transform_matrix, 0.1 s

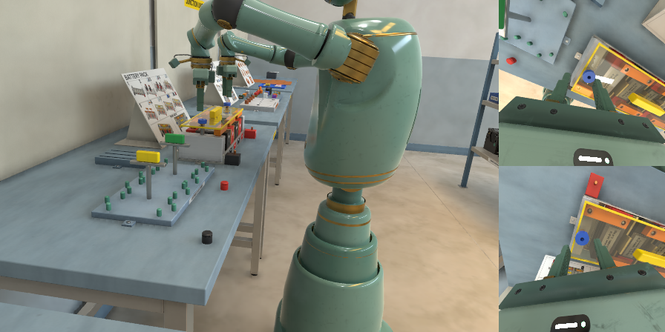R 504 -396 184, -1 0 -100, -51 86 0, 44. L 501 25 192, 0 0 -100, 28 -96 0, 43. Base. Camera 153 1243 397, 14 -94 -30, -99 -16 5
right matrix: -0.858 -0.514 -0.010 0.504 -0.514 0.858 -0.005 -0.396 0.011 0.001 -1.000 0.184; gripper: 0.044
left matrix: 0.961 0.277 0.001 0.501 0.277 -0.961 -0.005 0.025 -0.001 0.005 -1.000 0.192; gripper: 0.043
base: 0.000 0.000 0.000

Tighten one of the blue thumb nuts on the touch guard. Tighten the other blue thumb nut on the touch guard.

right matrix: -0.858 -0.514 -0.010 0.504 -0.514 0.858 -0.004 -0.396 0.011 0.002 -1.000 0.184
left matrix: 0.833 0.554 0.002 0.502 0.554 -0.833 -0.008 0.014 -0.003 0.008 -1.000 0.191
